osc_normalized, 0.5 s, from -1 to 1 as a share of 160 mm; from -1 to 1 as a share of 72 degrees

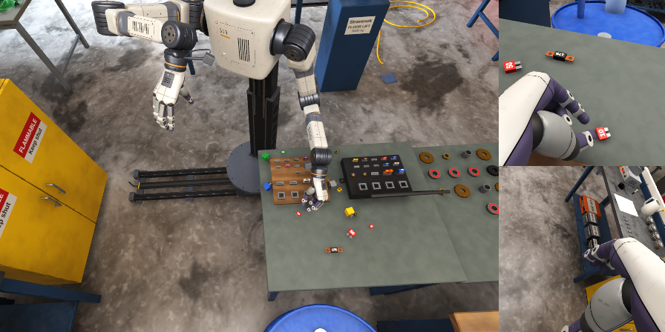R 520 18 1380, 0 0 -100, 100 0 0, 96, tips 15 -12 123, 21 106 124, 4 106 125, -13 107 122, -28 104 102. L 438 467 925, 56 -32 -77, -50 -87 0, 1, tips 15 -35 124, 16 -59 125, 7 -43 75, -10 -40 66, -22 -39 60. Base. Camera 912 492 2019, -43 -26 -86, -46 89 -4

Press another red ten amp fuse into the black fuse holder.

[0.000, 0.000, 0.000, 0.000, 0.000, 0.000, -1.00, 0.000, 0.000, 0.000, 0.000, 0.000, 0.000, 0.000, 0.000, 0.000, 0.000, 0.000, 0.000, 0.000, 0.000, 0.000, 0.125, -0.064, -0.174, 0.003, -0.001, -0.013, 0.96, 0.000, 0.000, 0.000, 0.000, 0.000, 0.000, 0.000, 0.000, 0.000, 0.000, 0.000, 0.000, 0.000, 0.000, 0.000, 0.000, 0.000, 0.000]
